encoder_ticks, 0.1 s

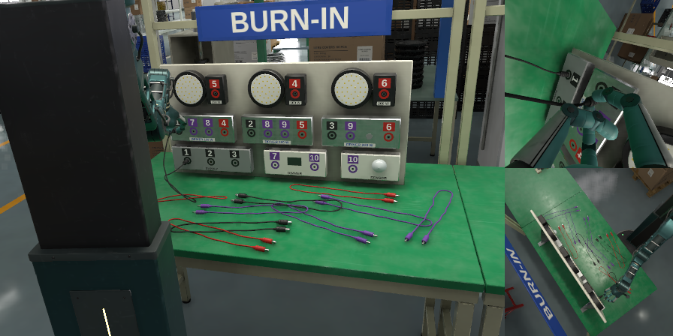R joints -6 34 79 8 -105 21, 672 57 202, 72 -4 -70, 66 -27 70, 23, tips 0 30 106, 12 7 149, -13 7 149. Torso joints 770. Base. Camera -819 -360 676, 92 9 -39, 7 -100 -7
1985,2438,2944,2138,854,2289,23,0,30,106,12,7,149,-13,7,149,770,0,0,2048

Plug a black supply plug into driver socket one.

1981,2441,2928,2136,868,2296,7,0,30,106,-8,-4,135,8,-4,135,770,0,0,2048
